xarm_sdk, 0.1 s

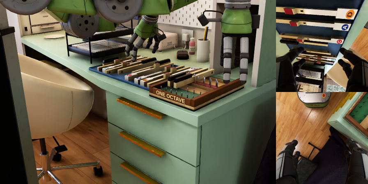R 553 94 176, 0 0 -100, 0 100 0, 126, tips 18 -74 147, 18 74 147, -18 74 147, -18 -74 147. L 237 531 112, -30 34 -89, -59 -80 -11, 96, tips 18 55 146, 18 -57 146, -18 -56 147, -18 56 146. Base. Camera 472 -701 407, -19 92 -35, 98 19 -3
right.set_servo_cartesian([553.3, 93.9, 176.3, -179.9, -0.1, 180.0])
right.set_gripper_position(850)
right.move_thumb(18.4, -73.8, 146.7)
right.move_index(18.4, 73.6, 146.7)
right.move_middle(-18.4, 73.6, 146.7)
right.move_ring(-18.4, -73.6, 146.7)
left.set_servo_cartesian([237.1, 531.0, 112.0, -173.1, 26.0, -33.4])
left.set_gripper_position(648)
left.move_thumb(18.4, 55.5, 146.4)
left.move_index(18.4, -56.7, 146.2)
left.move_middle(-18.4, -55.8, 146.8)
left.move_ring(-18.4, 55.8, 146.4)
base.move(0.0, 0.0, 0.0)

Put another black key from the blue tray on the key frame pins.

right.set_servo_cartesian([553.4, 93.8, 176.2, -180.0, -0.1, 180.0])
left.set_servo_cartesian([195.4, 568.5, 112.1, -172.9, 26.5, -33.4])
left.set_gripper_position(647)
left.move_thumb(18.3, 55.5, 146.4)
left.move_index(18.4, -56.4, 146.2)
left.move_middle(-18.4, -56.1, 146.7)
left.move_ring(-18.4, 56.3, 146.3)
base.move(0.0, 0.2, 0.0)
